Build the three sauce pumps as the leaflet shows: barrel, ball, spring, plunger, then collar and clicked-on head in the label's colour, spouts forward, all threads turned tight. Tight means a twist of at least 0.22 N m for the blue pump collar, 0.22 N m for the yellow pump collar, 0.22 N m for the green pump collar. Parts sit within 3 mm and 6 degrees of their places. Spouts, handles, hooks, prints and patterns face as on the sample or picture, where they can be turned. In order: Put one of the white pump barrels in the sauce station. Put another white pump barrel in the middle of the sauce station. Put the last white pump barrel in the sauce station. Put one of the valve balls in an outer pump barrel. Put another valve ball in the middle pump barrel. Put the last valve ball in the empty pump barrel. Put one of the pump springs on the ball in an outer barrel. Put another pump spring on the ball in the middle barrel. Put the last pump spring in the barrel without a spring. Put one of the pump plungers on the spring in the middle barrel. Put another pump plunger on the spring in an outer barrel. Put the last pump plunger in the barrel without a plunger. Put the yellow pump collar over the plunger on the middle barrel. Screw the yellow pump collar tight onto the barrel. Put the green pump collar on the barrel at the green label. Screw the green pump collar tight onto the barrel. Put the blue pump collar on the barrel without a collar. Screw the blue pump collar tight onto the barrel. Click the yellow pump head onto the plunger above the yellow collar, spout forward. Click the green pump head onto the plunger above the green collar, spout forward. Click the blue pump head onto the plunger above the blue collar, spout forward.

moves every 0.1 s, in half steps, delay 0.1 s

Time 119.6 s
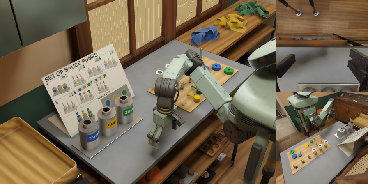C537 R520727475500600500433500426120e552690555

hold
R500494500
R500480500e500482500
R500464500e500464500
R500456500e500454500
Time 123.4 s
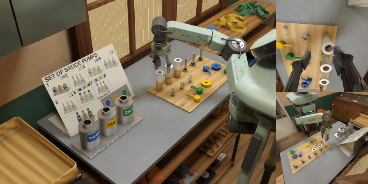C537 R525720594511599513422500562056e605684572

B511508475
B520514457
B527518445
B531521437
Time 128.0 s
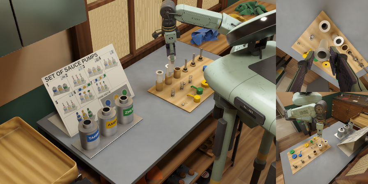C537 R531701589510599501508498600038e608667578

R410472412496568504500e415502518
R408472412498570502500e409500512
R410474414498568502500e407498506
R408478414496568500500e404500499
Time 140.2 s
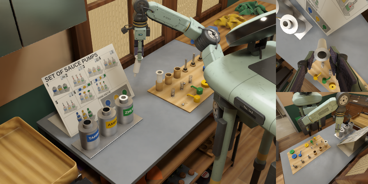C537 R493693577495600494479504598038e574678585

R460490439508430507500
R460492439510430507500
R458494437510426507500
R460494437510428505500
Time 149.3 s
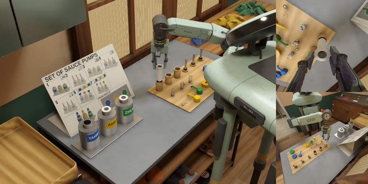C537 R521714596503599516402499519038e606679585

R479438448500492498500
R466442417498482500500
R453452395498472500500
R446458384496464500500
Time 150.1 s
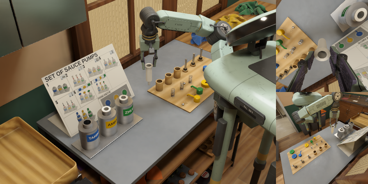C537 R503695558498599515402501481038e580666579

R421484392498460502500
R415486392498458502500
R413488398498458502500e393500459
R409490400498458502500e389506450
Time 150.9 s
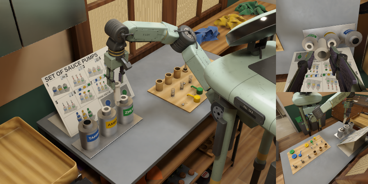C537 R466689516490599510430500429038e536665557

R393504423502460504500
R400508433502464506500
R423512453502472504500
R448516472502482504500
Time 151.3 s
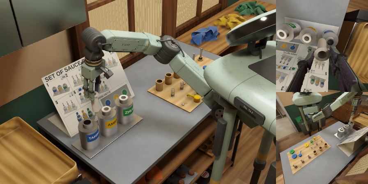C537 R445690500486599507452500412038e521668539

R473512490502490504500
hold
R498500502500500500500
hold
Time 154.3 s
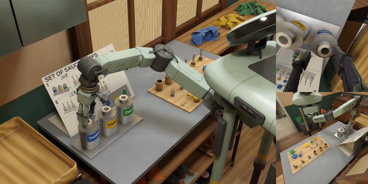C537 R444715502485599507456500410056e521679551

R572468589498514500500
R582476596496518498500
R584484596496524498500
R586488596494530498500
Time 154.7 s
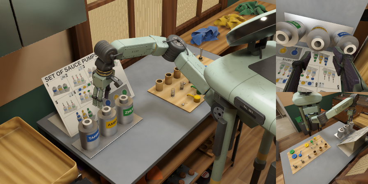C537 R460709521485599507445497416056e538676568

R590492594494534498500
R590494594494534498500
R594498595494536498500
R596498595494536498500
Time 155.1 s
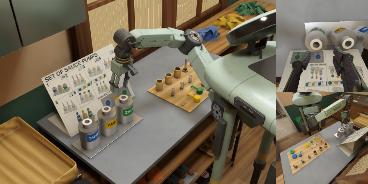C537 R478708540487599506427494432056e560677581

R598500591494536498500
R598502589494536498500
R600504589494536498500
R598504585496534496500
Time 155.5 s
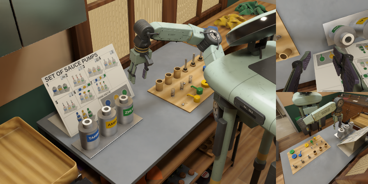C537 R499708559488599505412492453056e584681588

R602506587496536496500
R602508585496536498500
R602510585494536498500e620502480
R599510583496534498500e612490468
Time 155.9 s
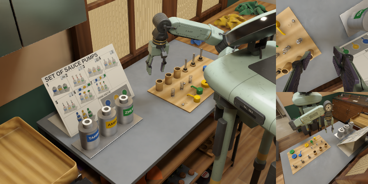C537 R520709577491599504403492477056e607684587

R600510585496536496500e602502469
R596512585496534498500e588512472
R596516589496534498500e585494458
R594516587498534498500e571492459
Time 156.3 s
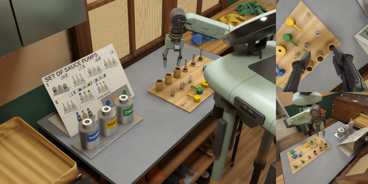C537 R541712595493600502400493502056e628685580

R590518588498536498500e556506470
R586520594498534498500e541514481
R581524600498534496500
R575524599498534496500
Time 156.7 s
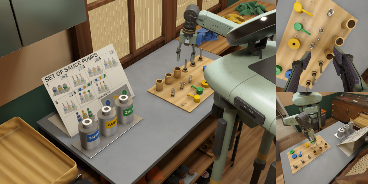C537 R559716614495600502404495527056e638687575

R569528605498534498500
R561532608498534498500
R550538616500536496500
R538540617500534496500
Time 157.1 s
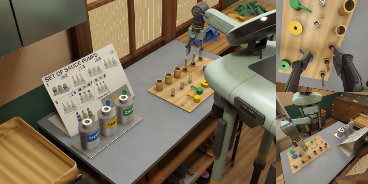C537 R573723637497600500414497551056e636690577

R526546618500534496500
R518552617500534498500
R507556601502532498500
R500558584502528496500
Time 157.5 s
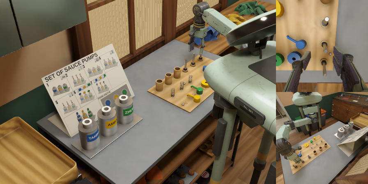C537 R578733660498600499429499570056e624694585

R494558556502522496500
R494552534502516498500
R495530514
hold
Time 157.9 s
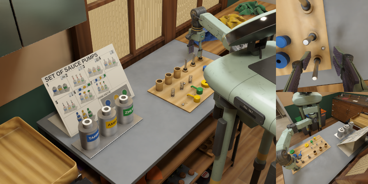C537 R578743668500600499438500578056e617699589

R496500500
hold
hold
hold
hold
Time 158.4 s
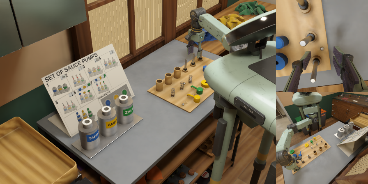C537 R577743668500600500438500578056e617699589

R498500500
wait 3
R498522500500502500474
R498542498
R498548498
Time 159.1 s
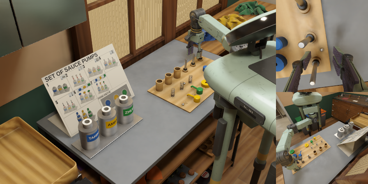C537 R577747668500600500438500579049e618701589

R498536500
R498518500
R498508500
hold
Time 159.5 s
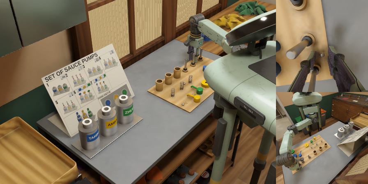C537 R576752668500600500438500579030e619703589

hold
R500500500500500500479
hold
hold
hold
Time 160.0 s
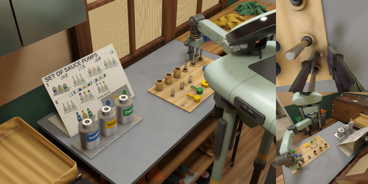C537 R576752668500600500438500579019e619703589

hold
hold
hold
hold
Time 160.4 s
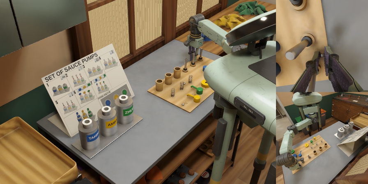C537 R576752668500600500438500579011e619703589

R484484501
R462466497
R433454479
R417454456
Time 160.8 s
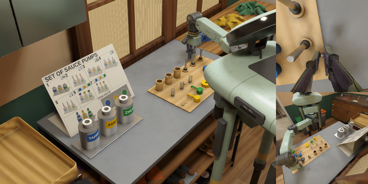C537 R569747666500600500438500579011e615700590

R406456434
R407460418
R410462408500502500500
R414466404
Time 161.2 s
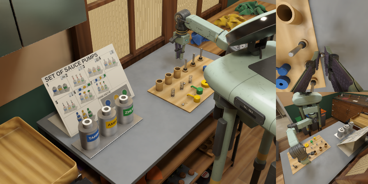C537 R550738651500600501439499579011e614695589

R415468398498502500500
R419470396
R419470394498502502500
R421470392
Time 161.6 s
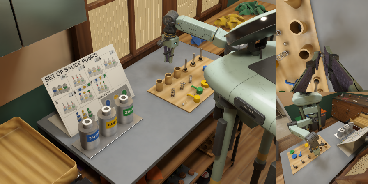C537 R533731629500600501440499580011e611690588

R423474393498502500500
R425474391498502500500
R425476389
R427476389
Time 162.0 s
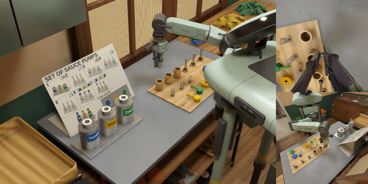C537 R517726606501600501441500581011e603685588

R427478389498502502500
R429478387
R430478385
R431480389500502500500
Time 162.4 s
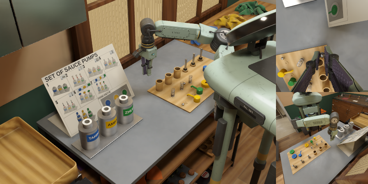C537 R502721583500600500442500581011e591679587

R430480383e416494492
R434482385e412504492
R434484385498502502500
R435486387
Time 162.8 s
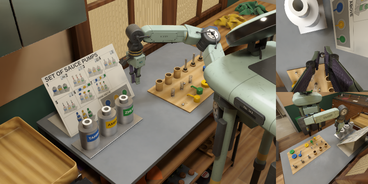C537 R488718559500600501443500582011e572677584

R439490392e407504476
R448498406e415516480
R464514437500502500500e443514486
R482522469
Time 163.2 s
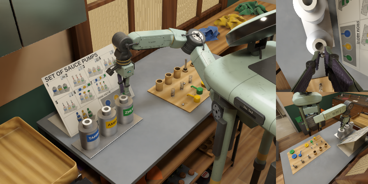C537 R477717539500600501443499582011e555677579

R495518490
hold
R500500500498500502500
hold
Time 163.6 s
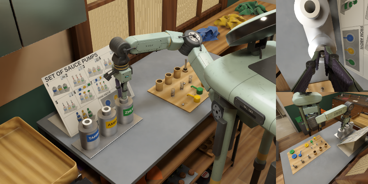C537 R476720538500600500444500583011e554678579

hold
R500500502500500500519
hold
hold
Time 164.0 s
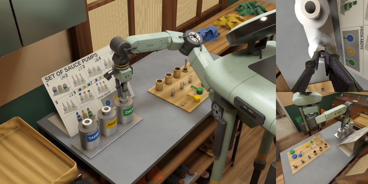C537 R476720538499600500444500583019e555678579

hold
hold
hold
R502496500
R510482507
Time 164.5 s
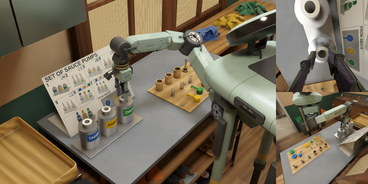C537 R477720538499600500444500583030e555678579

R521468517
R547468541
R572478563
R589492578
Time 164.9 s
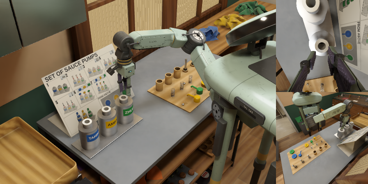C537 R483714544499600500444499583030e565677583

R597500583
R597508583
R598514585
R597518583
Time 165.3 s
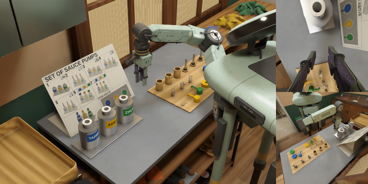C537 R503714561499600500444499583030e588683589

R595522581e613514496
R595526581e613508486
R595528581e612498474
R593534580e602510473
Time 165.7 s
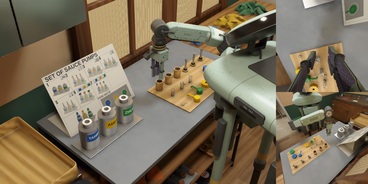C537 R523719578499600500444500583030e613686586

R593538580e592518472
R591544578e586516468
R589548576e578518467
R580558568e562534476
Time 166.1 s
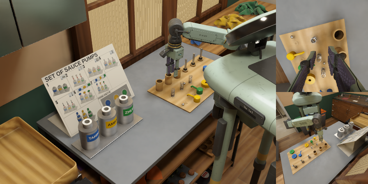C537 R543728595499600500444500583030e631690580

R570568561e554528476
R547564543e538506476
R527550522502500498500e521500485
R508528507e506502496
